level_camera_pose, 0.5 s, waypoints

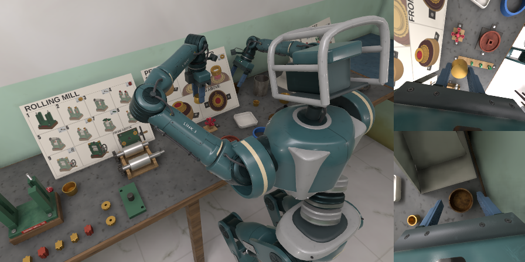R 164 680 1147, -44 87 -22, -43 0 90, 80. L -23 535 796, 0 100 0, 50 0 -87, 37. Base. Camera 748, -4 67 74, 100 6 0
R541670537456587478457500590080 L494634449500600500550500413037 B500500500

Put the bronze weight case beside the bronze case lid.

R541678537455587479457499590080 L494634449500600500550500413027
